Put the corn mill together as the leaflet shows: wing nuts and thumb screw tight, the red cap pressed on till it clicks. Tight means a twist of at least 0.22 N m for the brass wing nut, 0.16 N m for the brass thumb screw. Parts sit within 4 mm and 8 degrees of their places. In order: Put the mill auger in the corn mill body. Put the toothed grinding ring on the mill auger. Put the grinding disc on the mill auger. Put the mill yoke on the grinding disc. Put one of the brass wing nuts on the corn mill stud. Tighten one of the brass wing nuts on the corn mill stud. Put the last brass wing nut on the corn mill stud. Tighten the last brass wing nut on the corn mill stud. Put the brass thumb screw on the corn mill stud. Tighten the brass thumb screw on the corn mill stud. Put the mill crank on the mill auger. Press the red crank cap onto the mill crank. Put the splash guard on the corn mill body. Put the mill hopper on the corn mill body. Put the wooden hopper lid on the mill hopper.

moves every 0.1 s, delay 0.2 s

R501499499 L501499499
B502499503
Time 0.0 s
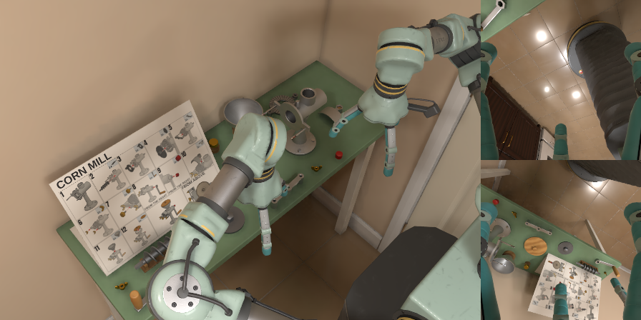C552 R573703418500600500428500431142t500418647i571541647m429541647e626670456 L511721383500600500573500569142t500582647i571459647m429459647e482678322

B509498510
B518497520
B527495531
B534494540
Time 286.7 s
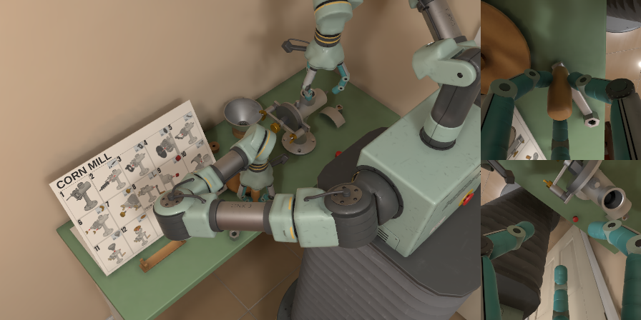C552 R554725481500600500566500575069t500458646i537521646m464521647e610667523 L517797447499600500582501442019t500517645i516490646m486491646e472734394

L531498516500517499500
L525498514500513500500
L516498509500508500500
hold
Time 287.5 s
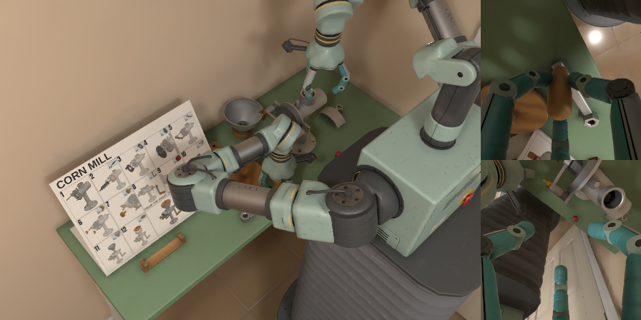C552 R554725481500600500566500575069t500458646i537521646m464521647e610667523 L530797453500600500564500423019t500517645i516490646m487491646e476734409

L501498500
hold
hold
L500499500
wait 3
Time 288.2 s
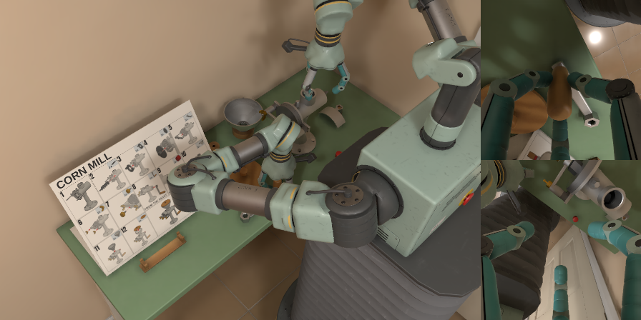C552 R554725481500600500566500575069t500458646i537521646m464521647e610667523 L530797453500600500564500423019t500517645i516490646m487491646e476734409

L501498499t501491496i487506494m514507493
Lt500497499i496502498m505503498
Lt500501500i501500500m499500500
Lt500502500i502499500m498499500
Lt500503500i502499500m498498500
Lt500504500i503498500m497498500
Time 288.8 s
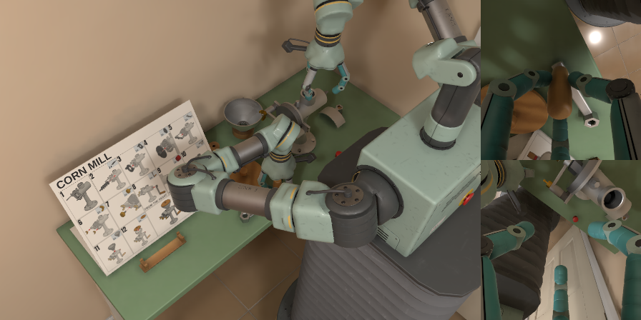C552 R554725481500600500566500575069t500458646i537521646m464521647e610667523 L530797453500600500564500423022t500519646i518490647m485490647e476734409

Lt500509500i508495500m490495500
Lt500508500i507496500
Lt500506500m493497500
hold
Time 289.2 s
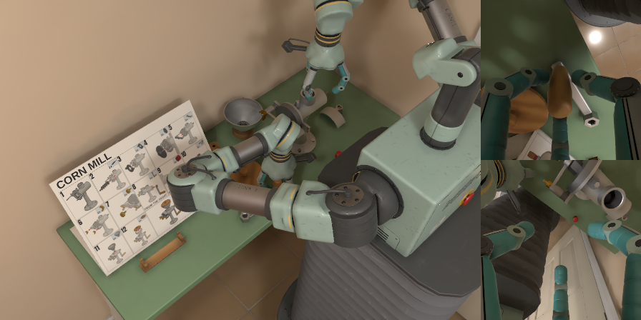C552 R554725481500600500566500575069t500458646i537521646m464521647e610667523 L530797453500600500564500423036t500526646i523486647m479487647e476734409

hold
Lm499500500
L501497500
L501487500
L501475500
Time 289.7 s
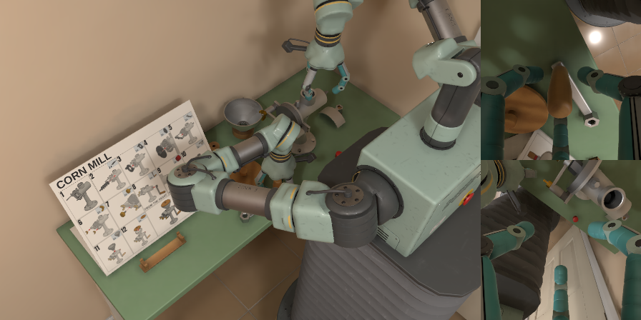C552 R554725481500600500566500575069t500458646i537521646m464521647e610667523 L530797453500600500564500423044t500530646i526485647m474485647e476734409

L501465499e496482503
L500462499
L494462497500496500500
L485464494500491500500
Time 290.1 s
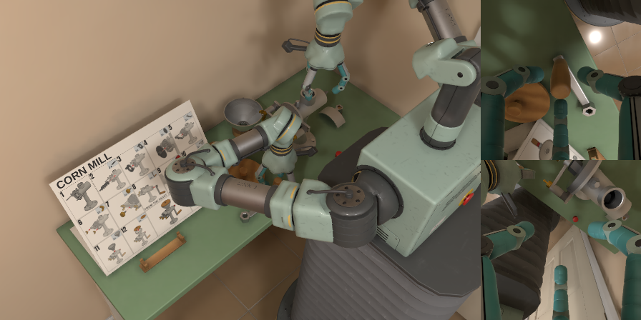C552 R554725481500600500566500575069t500458646i537521646m464521647e610667523 L530787453500600500564500423045t500530646i526485647m474485647e475728410

L471468489500483500500
L459471485500476500500
L452474480499471500500
L450474477499469500500
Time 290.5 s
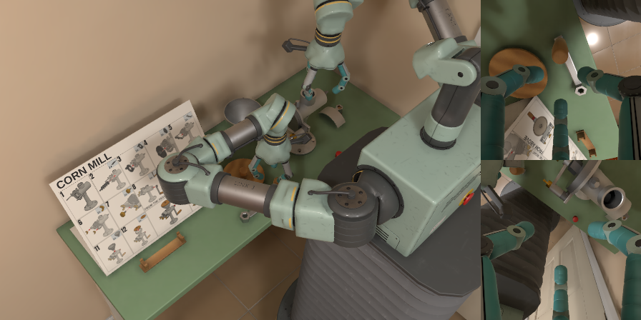C552 R554725481500600500566500575069t500458646i537521646m464521647e610667523 L521775451500600501576500435045t500530646i526485647m474485647e471720402

L453475471499469500500e489490446
L457475466500469501500
L462477459500469501500
L466478454500469501500
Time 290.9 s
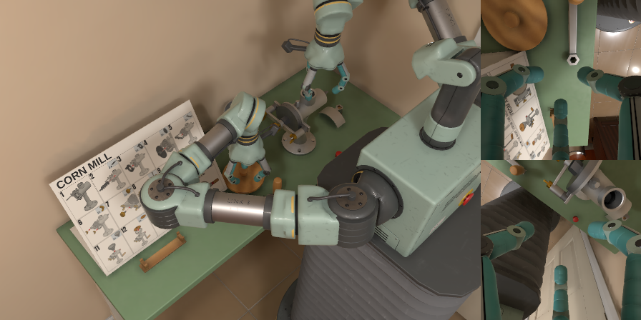C552 R554725481500600500566500575069t500458646i537521646m464521647e610667523 L504767441501600500595499469045t500530646i526485647m474485647e466716382

L471479453499471500500
L475481457499474500500
L482486466499481500500
L488490477500487500500
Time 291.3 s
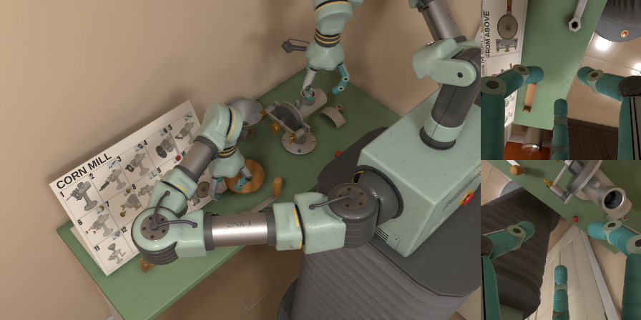C552 R554725481500600500566500575069t500458646i537521646m464521647e610667523 L492760425500600500600500505045t500530646i526485647m474485647e466711361

L495494488500493500500
hold
hold
hold
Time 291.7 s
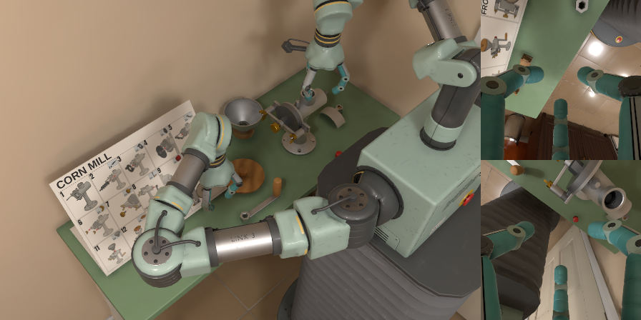C552 R554725481500600500566500575069t500458646i537521646m464521647e610667523 L488757419501600500599499517045t500530646i526485647m474485647e468710353

B499502497
B497509489
B494520476
B492531463
B489541451
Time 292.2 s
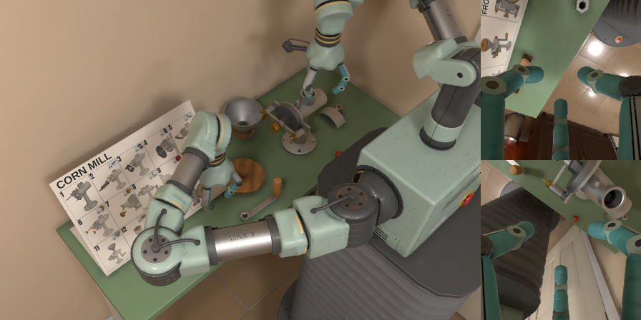C552 R555725481500600500567500574069t500458646i537521646m464521647e612667519 L488757420500600500599500515045t500530646i526485647m474485647e464710354

L498500496500500500500 B487549441
B486556433
B485561428
B484563424
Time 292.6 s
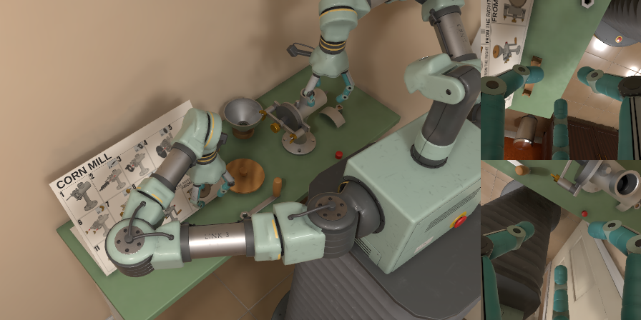C552 R556725471500600500577500564069t500458646i537521646m464521647e619667500 L481757421500600500600500500045t500530646i526485647m474485647e447710361

B485564423
B485563424
B485560428
B486555434
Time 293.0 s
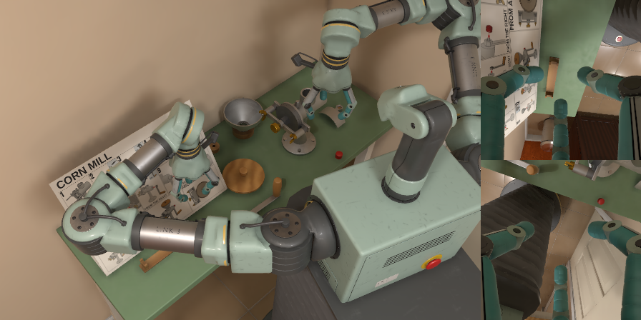C552 R556725459500600500589500545069t500458646i537521646m464521647e624667473 L472757426500600500598500479045t500530646i526485647m474485647e426710375

B488548443
B490539453
B492529464
B494519477
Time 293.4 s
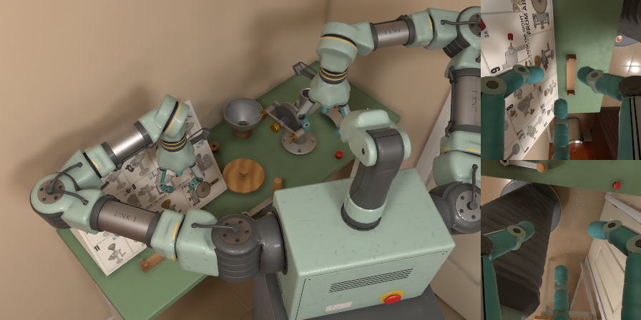C552 R553725449500600500596499529069t500458646i537521646m464521647e624667452 L465757431500600500592500462045t500530646i526485647m474485647e412710389

B497508490
L502498499
hold
hold
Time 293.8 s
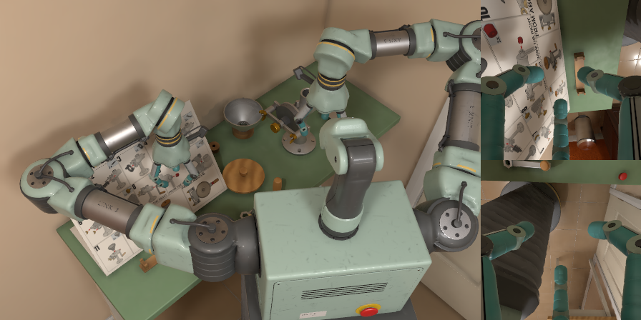C552 R552725446500600500597500523069t500458646i537521646m464521647e624667447 L463757434500600500590500456045t500530646i526485647m474485647e409710393

hold
hold
R498503499501505501500t500508500i493496500m507496500
R497509500501511502500t500503500i496498500m504497499
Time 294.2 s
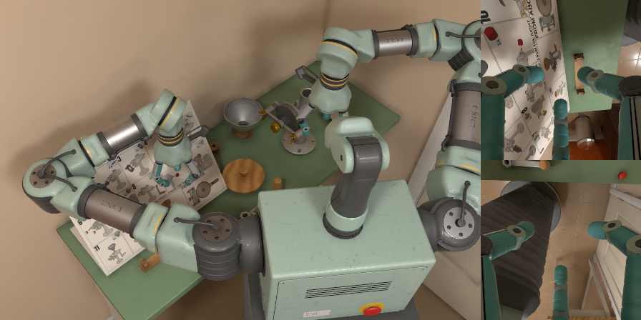C552 R553725446500600500597500523069t500458646i537521646m464521647e623667447 L463757434500600500590500456045t500530646i526485647m474485647e408710392

R495517501502519504500t500513497i484491496m517490495
R492522501502525506500t500505500i496498500m504497500
R488527502502531508500i497498501m502499501
R486530502501534509500t500505499i493496499m506497499
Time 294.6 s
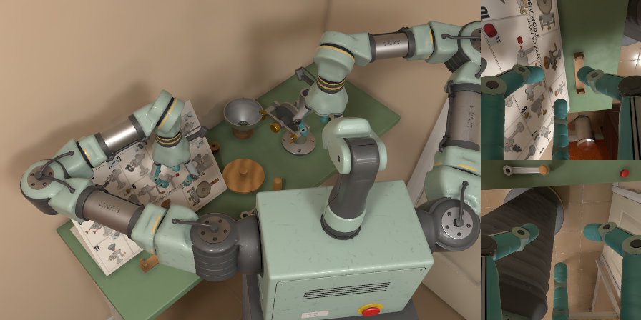C552 R551729446498600502600502508046t500468645i527516645m474515644e623671449 L463757434500600500590500456045t500530646i526485647m474485647e408710392

R485531501501535509500t500516494i479488491m521488491
R485531501500536510500t500504499i495497499m505498499
R485531502500536511500t500494503i509505504m491505504
R486532502499536511500t500490504i513507505
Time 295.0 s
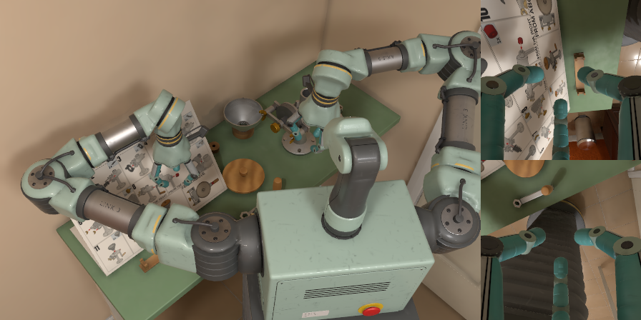C552 R545740448489599506594512468021t500479643i514509642m486508641e621682453 L463757434500600500590500456045t500530646i526485647m474485647e408710392

R486531502498536511500
R485531501497535512500m497502500
R485531502496535513500i501501500
R486532502495535513500
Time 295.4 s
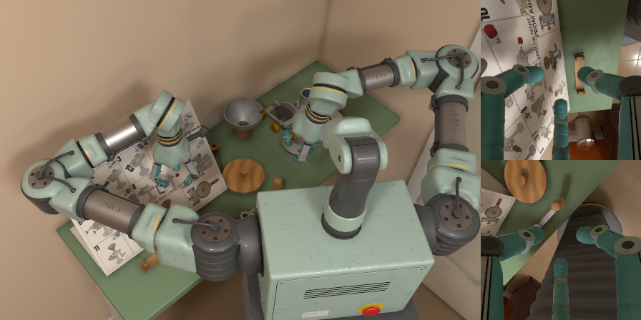C552 R540752449480597512568522431045t500469647i526515646m474515647e620695457 L463757434500600500590500456045t500530646i526485647m474485647e408710392

R487532502494534513500
R488532502494532512500
R488535503496523509500
R488537503498513505500
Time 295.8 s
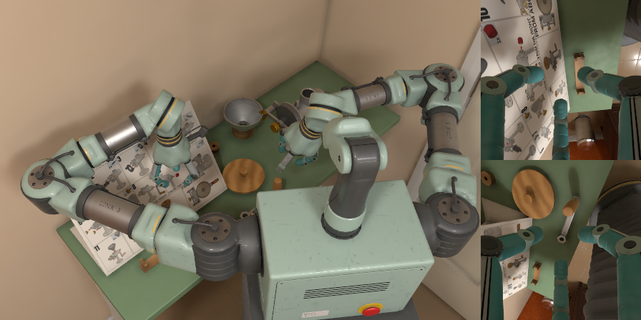C552 R534763450471594516530525408046t500469647i527516646m473516646e619711458 L463757434500600500590500456045t500530646i526485647m474485647e408710392

R490535503
R493528503
R497517502
L502498499
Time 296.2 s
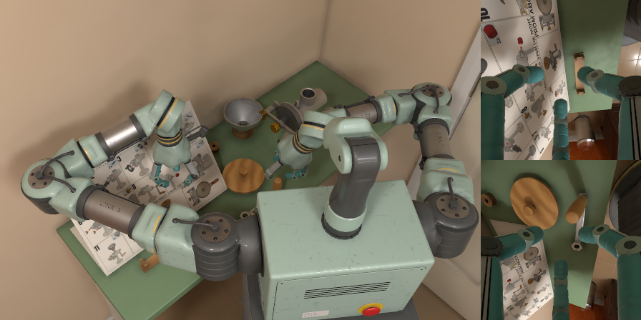C552 R529776452468593518513524404046t500469647i527516646m473516646e616722457 L463757434500600500590500456045t500530646i526485647m474485647e408710392

hold
hold
hold
R505509500
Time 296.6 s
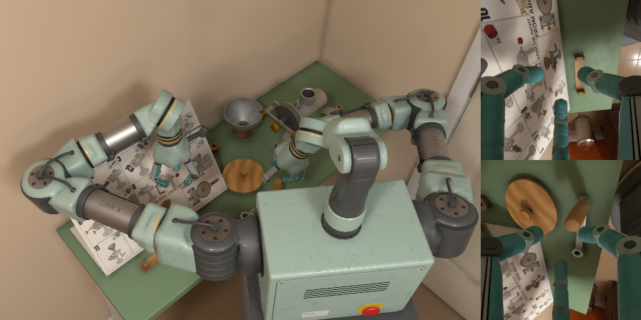C552 R529779452468593519513524404046t500469647i527516646m473516646e616723457 L463757434500600500590500456045t500530646i526485647m474485647e408710392

R508520501
R508527501500501501500
R505526501501501501500
R503524499
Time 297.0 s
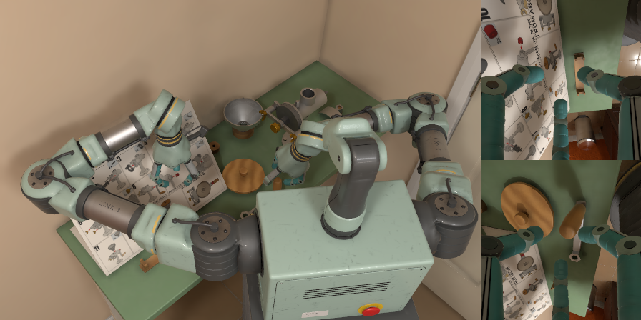C552 R530785453468593519513524404046t500469647i527516646m473516646e618727456 L463757434500600500590500456045t500530646i526485647m474485647e408710392

R502523499
R501522499
R501520499
R501513499
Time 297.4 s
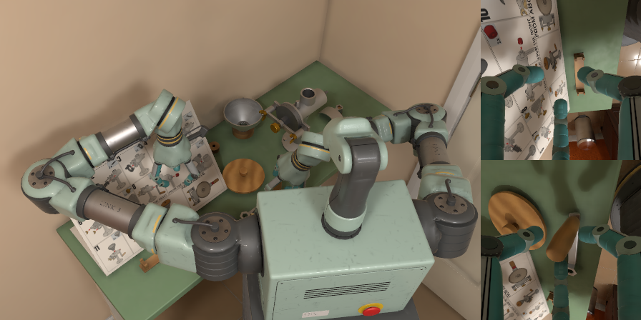C552 R531794453468593519512524404046t500469647i527516646m473516646e619734454 L463757434500600500590500456045t500530646i526485647m474485647e408710392

hold
hold
hold
Rt500504500i497498500m503498500
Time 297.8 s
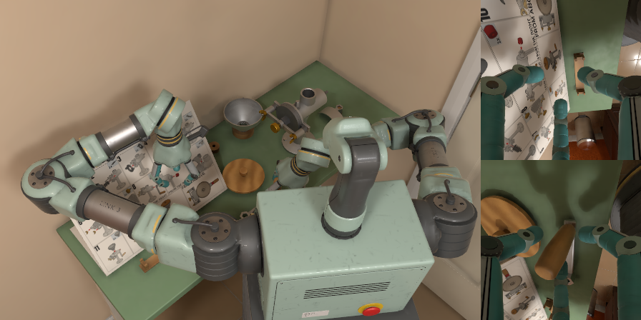C552 R531797453468593519512524404046t500469647i527516646m473516646e619736453 L463757434500600500590500456045t500530646i526485647m474485647e408710392

Rt500505500i496498500m504498500
Rt500505500i496498500m504498500
Rt500505500i496498500m504498500
Rt500505500i496497500m504498500
Rt500505500i496497500m504498500
Rt500505500i496497500m504497500
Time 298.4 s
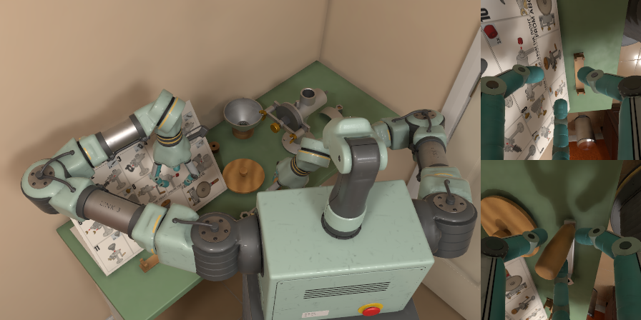C552 R531797453468593520512525404034t500476647i522513647m478513646e619736453 L463757434500600500590500456045t500530646i526485647m474485647e408710392

Rt500505500i496498500m504497500
Rt500499500i496498500m504497500
Ri500500499m504498500
Rt500502499i499499499m501500500
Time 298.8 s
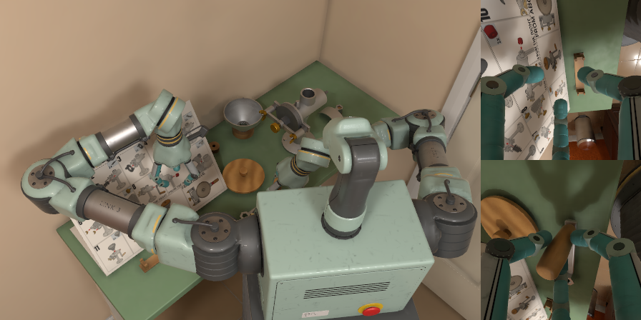C552 R531797453468593520512525404024t500480647i518510647m483510646e619736453 L463757434500600500590500456045t500530646i526485647m474485647e408710392

Rt500511496i490494495m509495495
Rt500516493i482490491m516491490
Rt500515493i482490490m517490490
Rm516490491
Rt500513494i483490491
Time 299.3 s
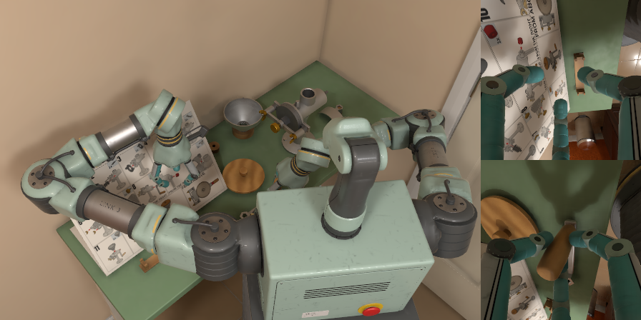C552 R531797453468593519512524404020t500482646i516510646m485509646e619736453 L463757434500600500590500456045t500530646i526485647m474485647e408710392

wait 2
R511498508500499500500
R521498517500498500500
R531498526500497500500
R534498527500497501500
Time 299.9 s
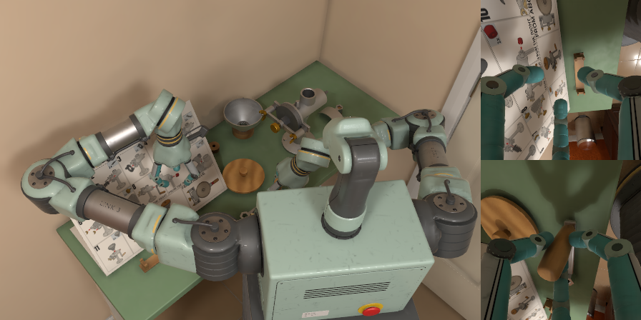C552 R532797454468593519513524404020t500482646i516510646m485509646e622736452 L463757434500600500590500456045t500530646i526485647m474485647e408710392

R534498528500497501500
R533498529500497500500e530489492
R532498530500497500500e526488493
R532498530500497500500
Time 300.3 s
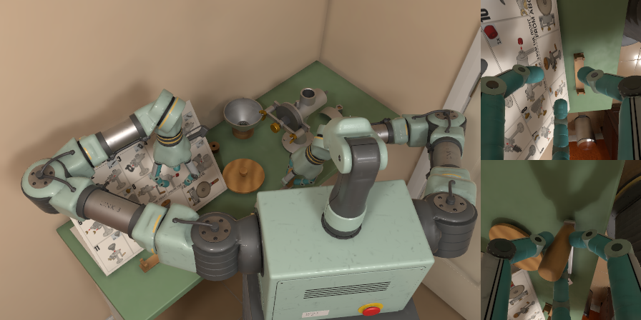C552 R544797464467593518516524404020t500482646i516510646m485509646e634733449 L464757434500600500590500456045t500530646i526485647m474485647e408710392

R532498530
R531498531500498500500
R530498532500497500500
R529498532500497500500
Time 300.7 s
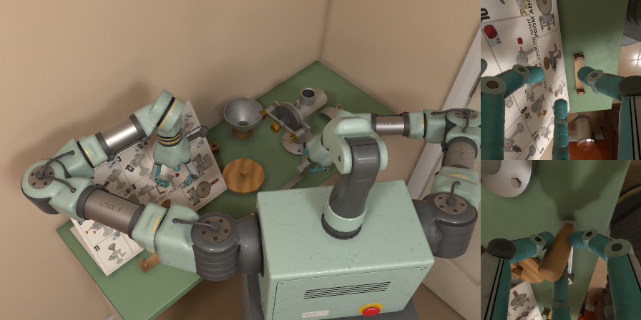C552 R555797475466593516519524405020t500482646i516510646m485509646e642729446 L463757434500600500590500456045t500530646i526485647m474485647e408710392

R525498529501497500500
R521498524
R513498514
Ri482491490m516491491
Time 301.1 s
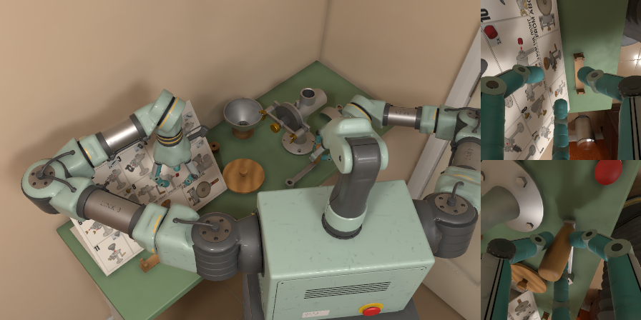C552 R565797486466593515523524406020t500482646i516510646m485509646e646728445 L463757434500600500590500456045t500530646i526485647m474485647e408710392

hold
R500498499500500500500
hold
hold
hold
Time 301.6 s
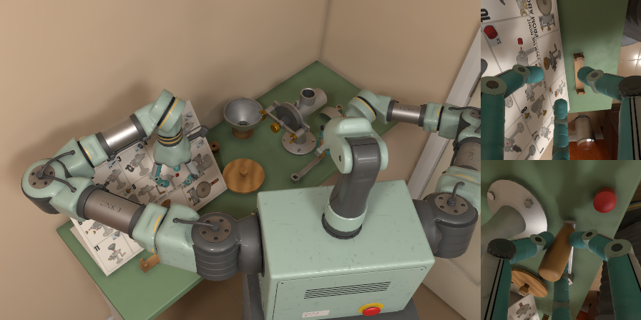C552 R567797489466593515523524406020t500482646i516510646m485509646e646727445 L463757434500600500590500456045t500530646i526485647m474485647e408710392

hold
hold
R500497498
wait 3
R508499508499500500500
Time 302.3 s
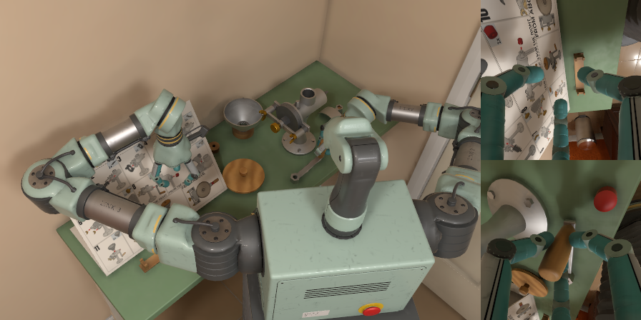C552 R567797489466593515523524406020t500483646i516510646m485509646e646727445 L463757434500600500590500456045t500530646i526485647m474485647e408710392

R515499517498499499500
R521499526497499499500
R522499527497499498500
R523499527498500498500
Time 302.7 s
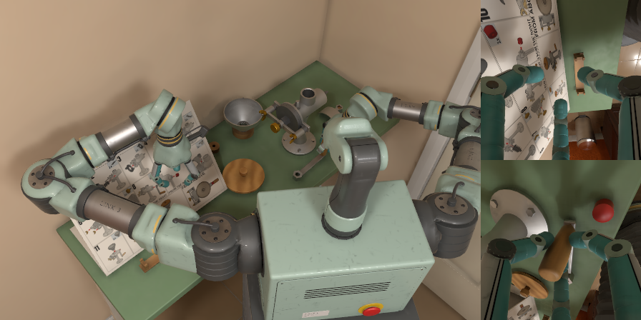C552 R571797494467593513524522406020t500483646i516510646m485509646e646726445 L463757434500600500590500456045t500530646i526485647m474485647e408710392

R524499526498500498500
R524499525
R525499525499500499500
R525499525
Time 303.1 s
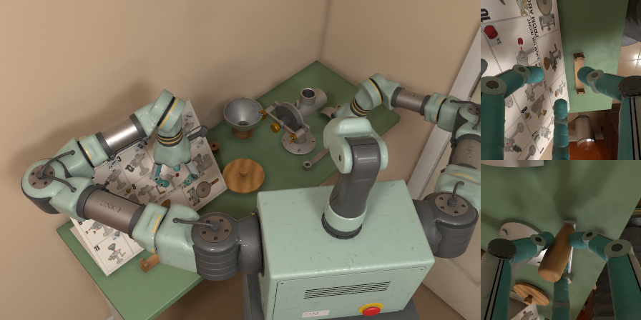C552 R579797504469594510525519405020t500483646i515510646m485509646e644725447 L463757434500600500590500456045t500530646i526485647m474485647e408710392

R526499525
R526499524
R526499523
R523499520
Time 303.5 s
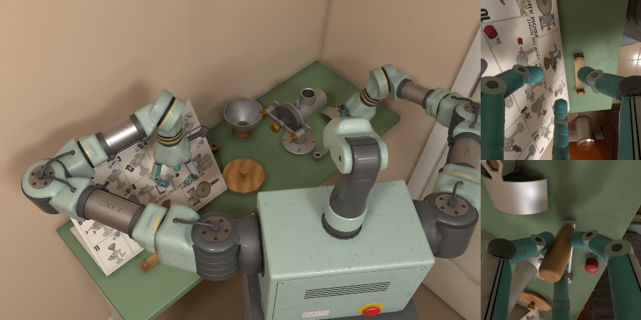C552 R588797513469595510525518405020t500483646i515510646m485509646e642725448 L463757434500600500590500456045t500530646i526485647m474485647e408710392

R519499516
R511499509
hold
hold
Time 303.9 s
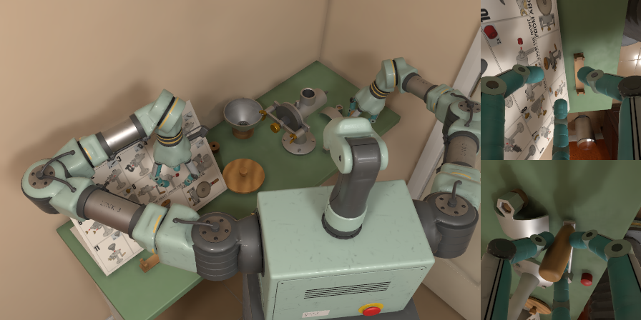C552 R595797519469595510525518405020t500483646i515510646m485509646e639725449 L463757434500600500590500456045t500530646i526485647m474485647e408710392

R501499499
hold
Rt500509497i486492493m512494494
Rt500503499i495497498m504498498
Rt500499500i501500500m499500500
Rt500498500i502501500m499501500
Rt500497500i503502500m498501500
Rt500496500i504502500m497502500
Rt500492500i507503500m493504500
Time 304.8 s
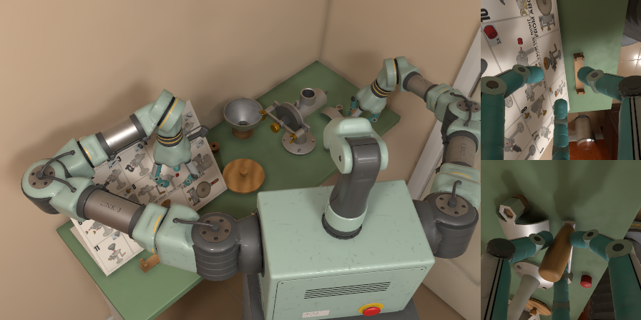C552 R595798520469595510525518405025t500480646i517511646m483511647e639725449 L463757434500600500590500456045t500530646i526485647m474485647e408710392

Rt500493500
Rt500495500
hold
Ri501500500m499500500
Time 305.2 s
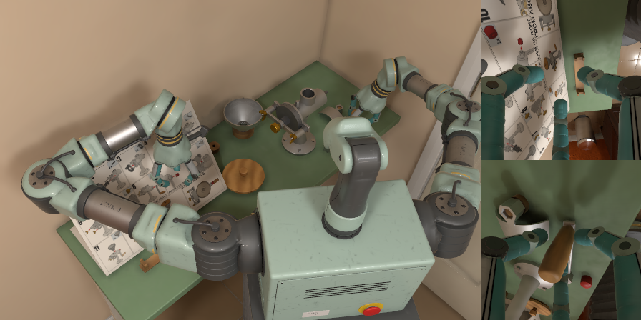C552 R595798520469595510525518405039t500472646i523514646m476514647e639725449 L463757434500600500590500456045t500530646i526485647m474485647e408710392

hold
R501496499
R501486499
R500474499
R500465498
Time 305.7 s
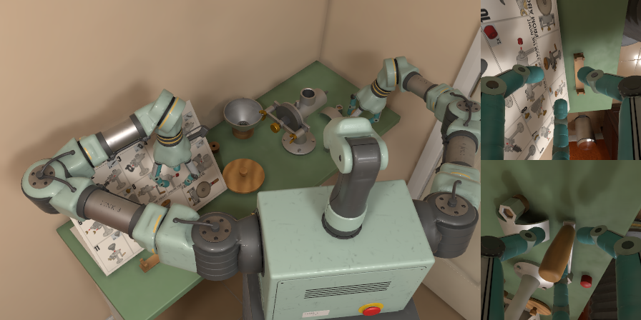C552 R595797520469595510525518405042t500471646i525514646m475514647e639724449 L463757434500600500590500456045t500530646i526485647m474485647e408710392

R500463497501499501500
R499472490504497502500
R497483483509495504500
R495495475514493506500
